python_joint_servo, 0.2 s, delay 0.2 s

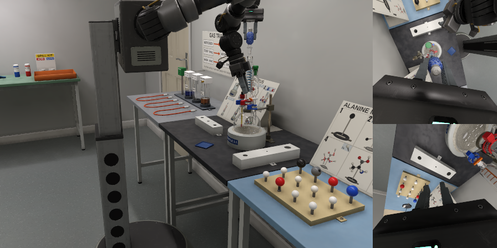R joints 115 15 -127 131 -69 -11 -123, 452 -211 309, 27 -20 -94, 60 80 0, 26. L joints 122 -4 -105 69 -71 44 58, 533 -56 516, -9 -24 -97, -93 38 0, 30. Torso joints 877. Base. Camera -140 -1505 601, 24 92 -30, 97 -25 -1
right.servo_j([2.000, 0.260, -2.209, 2.285, -1.202, -0.188, -2.154])
right.gripper.move(0.026)
left.servo_j([2.123, -0.069, -1.829, 1.209, -1.239, 0.771, 1.009])
left.gripper.move(0.030)
torso.move(0.877)
base.move(0.000, 0.000, 0.000)

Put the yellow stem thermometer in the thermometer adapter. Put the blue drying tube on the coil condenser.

right.servo_j([2.000, 0.261, -2.210, 2.285, -1.202, -0.189, -2.155])
left.servo_j([2.108, -0.064, -1.836, 1.206, -1.231, 0.763, 1.001])
left.gripper.move(0.025)
